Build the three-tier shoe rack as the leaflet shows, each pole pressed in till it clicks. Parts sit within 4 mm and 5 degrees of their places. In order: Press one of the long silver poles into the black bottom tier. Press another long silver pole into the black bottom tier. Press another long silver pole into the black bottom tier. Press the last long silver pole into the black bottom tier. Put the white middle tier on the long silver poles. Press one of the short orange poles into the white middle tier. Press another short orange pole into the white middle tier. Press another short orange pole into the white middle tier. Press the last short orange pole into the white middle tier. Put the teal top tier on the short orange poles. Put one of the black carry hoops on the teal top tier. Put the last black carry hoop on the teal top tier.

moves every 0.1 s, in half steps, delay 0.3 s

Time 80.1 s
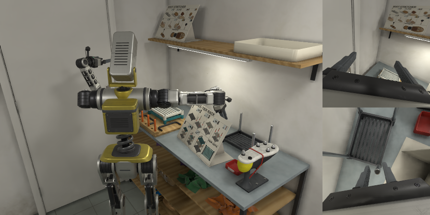C522 R609683634535592482453500412036e579620574 L399584688546507588588507453110e397648644

R466480604500474497500e478530586
R465488606501472496500e473528586
R459498603501472496500e468522583
R456504601501474496500
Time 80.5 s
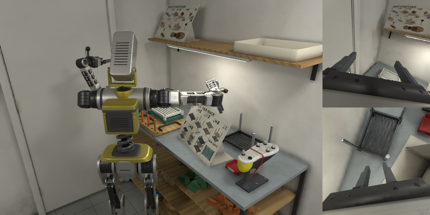C522 R605674650537592485462500407036e577626586 L399584688546507588588507453110e397648644

R451512600501474496500
R447518596501472496500
R439524590501472496500
R431528583501472496500
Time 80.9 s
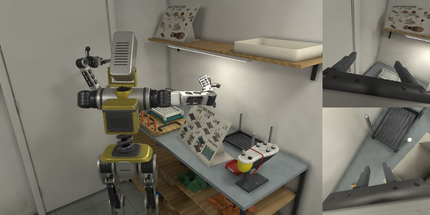C522 R596672672541591493481501402036e571631604 L399584688546507588588507453110e397648644

R423530571501474496500
R415530562501474496500
R410532553501472498500
R405532546501472498500e466514526
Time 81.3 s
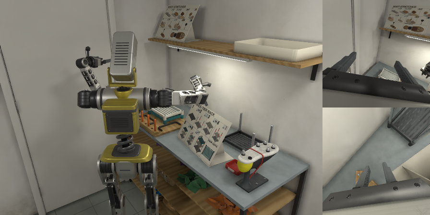C522 R583677691544590502502501400036e560634618 L399584688546507588588507453110e397648644

R403532539500472497500e466510526
R400532537500474497500
R398532533500474497500
R398530530501474496500
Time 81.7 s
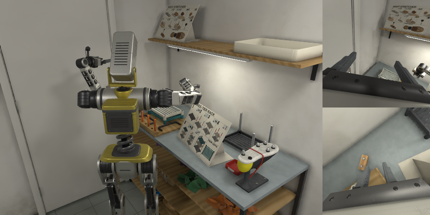C522 R562685704545588512524501403036e550638627 L399584688546507588588507453110e397648644

R396526529503472497500
R397522527501474498500
R403520524498480499500
R415518521500486500500
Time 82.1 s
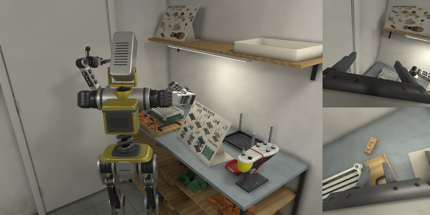C522 R543691711545587520540500408036e543641632 L399584688546507588588507453110e397648644

R445524517501492498500
R476528514e470504509
R492522509e483500504
R499508504e496498502
